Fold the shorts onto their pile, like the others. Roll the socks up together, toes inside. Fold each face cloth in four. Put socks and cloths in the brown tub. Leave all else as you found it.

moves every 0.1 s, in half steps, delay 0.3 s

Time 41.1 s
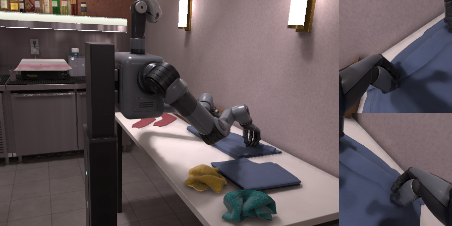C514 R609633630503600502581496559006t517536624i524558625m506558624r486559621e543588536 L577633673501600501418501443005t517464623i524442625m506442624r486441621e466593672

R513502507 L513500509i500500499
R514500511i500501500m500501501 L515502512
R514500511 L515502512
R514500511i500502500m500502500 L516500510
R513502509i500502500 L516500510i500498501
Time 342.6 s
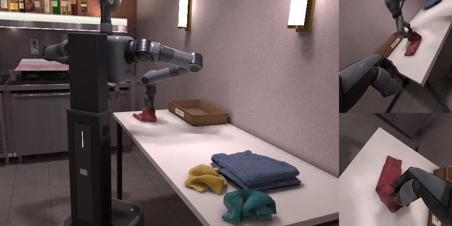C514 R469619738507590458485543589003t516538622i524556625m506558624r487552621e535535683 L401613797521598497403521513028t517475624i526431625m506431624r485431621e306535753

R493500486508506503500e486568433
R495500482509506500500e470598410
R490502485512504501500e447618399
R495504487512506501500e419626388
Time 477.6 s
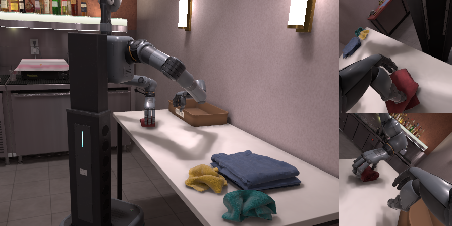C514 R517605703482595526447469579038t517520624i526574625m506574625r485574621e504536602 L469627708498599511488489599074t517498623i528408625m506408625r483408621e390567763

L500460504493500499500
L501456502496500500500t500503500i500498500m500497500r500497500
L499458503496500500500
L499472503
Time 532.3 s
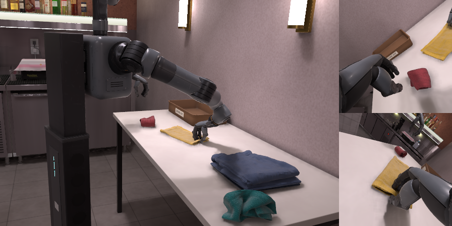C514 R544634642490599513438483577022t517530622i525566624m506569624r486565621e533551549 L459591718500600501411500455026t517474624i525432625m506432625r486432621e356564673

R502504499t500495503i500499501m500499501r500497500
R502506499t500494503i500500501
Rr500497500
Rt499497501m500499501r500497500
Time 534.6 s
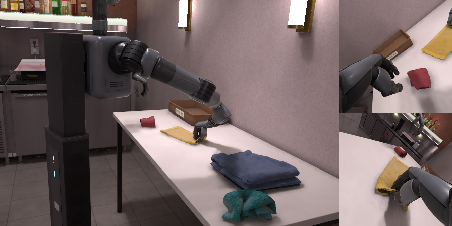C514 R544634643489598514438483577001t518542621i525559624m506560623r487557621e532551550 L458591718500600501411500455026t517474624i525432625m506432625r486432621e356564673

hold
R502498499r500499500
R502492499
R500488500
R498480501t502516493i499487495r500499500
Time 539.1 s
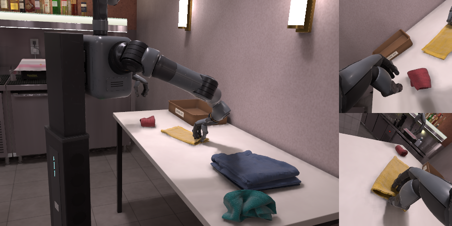C514 R544632642492599509438488577026t517526623i525568625m506568625r486568621e534548549 L459591718500600501411500455026t517474624i525432625m506432625r486432621e356564673

Rt500493500i501507500m500506500r499507500
Rt500498500i500502500m500501500r500502500
Rt500493500i501507500m500507500r499507500
Rt500499500i500501500m500501500r500501500
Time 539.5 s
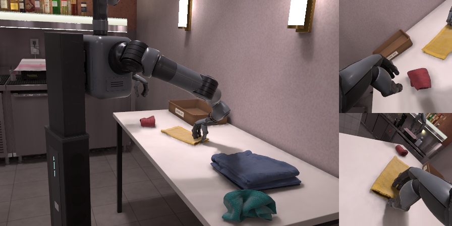C514 R544632642493599509438489577035t517521624i526572625m506573625r485573621e534548549 L459591718500600501411500455026t517474624i525432625m506432625r486432621e356564673

R500500500499500498500t500494500i501506500m500506500r499506500
Rt500493500i501506500m500507500r499506500
hold
hold
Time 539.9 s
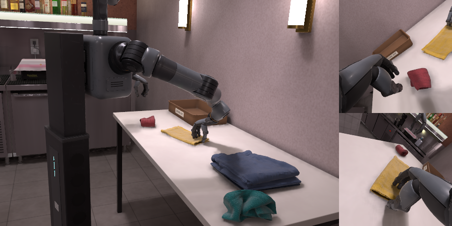C514 R544632642493599509438489577045t517516624i526577625m506577625r485578621e534547549 L459591718500600501411500455026t517474624i525432625m506432625r486432621e356564673

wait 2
R500502500
R500508500
R500514500
R500512500
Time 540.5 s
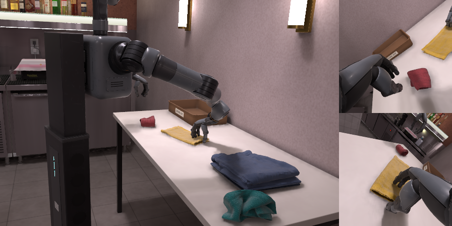C514 R544632642494599508438490577058t516510624i527583625m506584625r484584621e534547549 L459591718500600501411500455026t517474624i525432625m506432625r486432621e356564673

R500508500
R500508500
hold
hold
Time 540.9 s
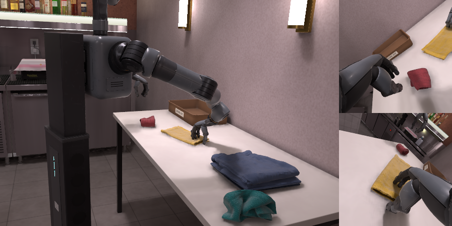C514 R544634642494599508438490578058t517510624i527583625m506584625r484584621e533548550 L459591718500600501411500455026t517474624i525432625m506432625r486432621e356564673

R500508500
Ri500501500m500500499
hold
Rt500501500
hold
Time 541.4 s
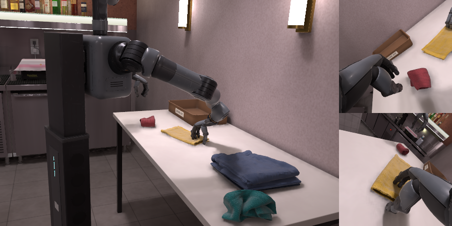C514 R544634642494600508438490578059t517509624i527583625m506584625r484584621e533548550 L459591718500600501411500455026t517474624i525432625m506432625r486432621e356564673

hold
R499508498498500501500
R499508498497500499500m500499501
R500508500497500499500
R500508500496500497500t500501500
hold
R499506498
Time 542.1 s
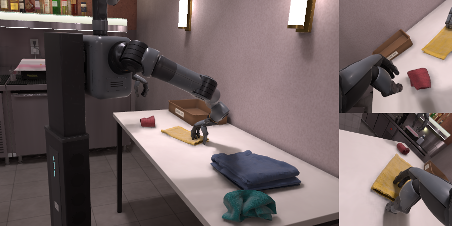C514 R544634642495600506438492578059t517509623i527584625m506584624r484584621e533548550 L459591718500600501411500455026t517474624i525432625m506432625r486432621e356564673

hold
R499508498
hold
hold
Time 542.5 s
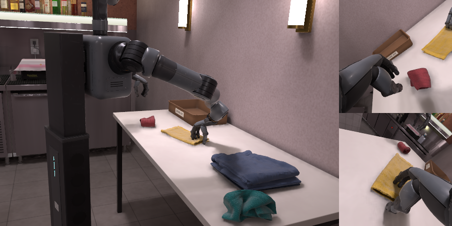C514 R544634643497600505437494578058t517510623i527584625m506584625r484584621e534548551 L459591718500600501411500455026t517474624i525432625m506432625r486432621e356564673

Rt500502500i500499500r500496500
R499510498t500510500i500495500m500497500r501494500
Rt501516499i499492500m500495500
R501508497t501524497i499487499m500493499
R501508497499500503500t501518497m500493499r500496500
Rt501516496i499486498m500490499r501494500
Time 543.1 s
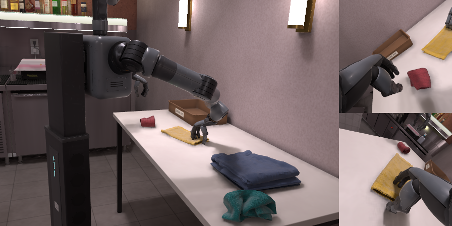C514 R544634643496600506437493578057t517510623i527583625m506584625r484581621e534548551 L459591718500600501411500455026t517474624i525432625m506432625r486432621e356564673

R503508496500500500500t501509498i499489498m500491499r501492500
Rt500502500i499493499m500493500r501492500
R502510495500500500500t499497502i500497500r501493500
Rt499494502m500498501
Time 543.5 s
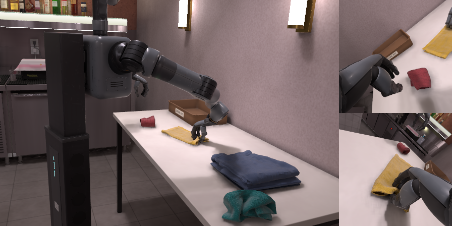C514 R544634643495600506437492578021t518535620i526571624m506574623r485574621e533548551 L458591718500600501411500455026t517474624i525432625m506432625r486432621e356564673

R503508496500500500500i500499501
R504510496501500502500t499494502i500501501m500499501r500501500
Rt499494502i500503501m500501501r500501500
Rt500501500i500500501m500499500r500498500
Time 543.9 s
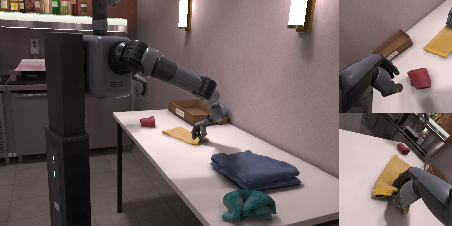C514 R544635643495600507437491577019t518533622i525567623m506570624r486567621e533549551 L458591718500600501411500455026t517474624i525432625m506432625r486432621e356564673

R503510496501500502500t501509498i500496499m500497499
Rt502517495i499491498m500494499
R503510496501500502500t502519494i499489497m500493499
R502508495501500502500i499490497m500494499r500498500
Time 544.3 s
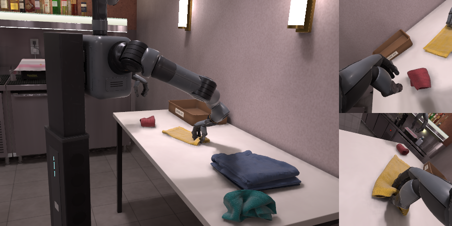C514 R544634643494599509437489577023t517530623i525568625m506570624r486567621e533549551 L458591718500600501411500455026t517474624i525432625m506432625r486432621e356564673

R502508495501500502500t501511496i499490497m500495499r500497500
R502510495502500504500i499490497m500495499
hold
Rt501510496i499489497m500495499r500498500
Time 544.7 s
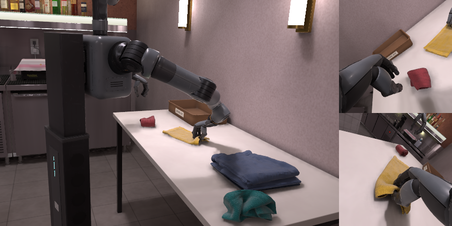C514 R544635643492599511437487577007t518542620i525564624m506566623r486565621e533550550 L458591718500600501411500455026t517474624i525432625m506432625r486432621e356564673

R501510497
hold
Rt502511496i499489497m500495499r500498499
hold
hold
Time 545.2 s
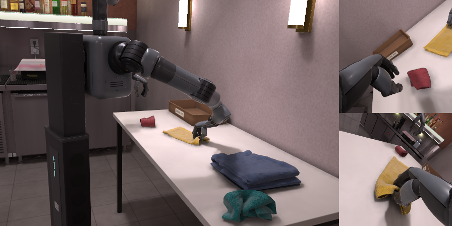C514 R544635643491599512438484577005t517543620i525564624m506564623r486562621e532551550 L458591718500600501411500455026t517474624i525432625m506432625r486432621e356564673

Rt502512495i499488496m500495498
Rr500499500
hold
hold
Rm500495499
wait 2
R500496500r500499500
R499488498
R498482501
R497476504m500495498
R493468508497500499500
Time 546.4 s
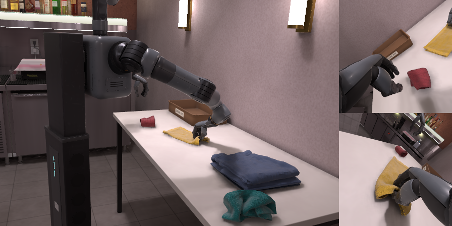C514 R544634643491599512438485577003t517543620i525563624m506563624r486560621e532551550 L459591718500600501411500455026t517474624i525432625m506432625r486432621e356564673

R490466512494500496500
R486464516493500495500t502513495i499488497r500499500
R483462520493500495500
R480464523493500495500
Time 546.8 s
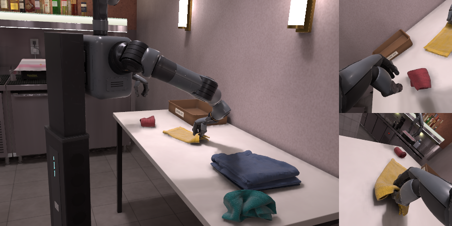C514 R543629643491599511438486577003t517543620i525562624m506562624r486559621e534548548 L459591718500600501411500455026t517474624i525432625m506432625r486432621e357564673

R479468526492500493500t502514494i499488496m500494498r500499500e509468522
R477472530488500490500
R474474533486500489500i499488496r500499500
R469478536486500489500
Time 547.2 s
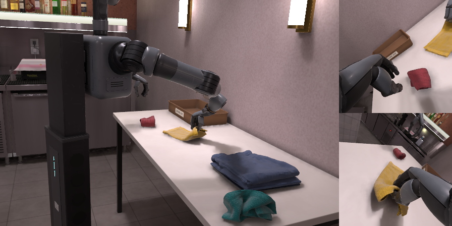C514 R540621648495600505437493578003t517543621i525562624m506562624r486558621e536542550 L459591718500600501411500455026t517474624i525432625m506432625r486432621e356564673

R470484538487500487500i499488496
R470492538485500488500t502515494
R469500540484500486500
R469506540484500486500i499488496r500499500
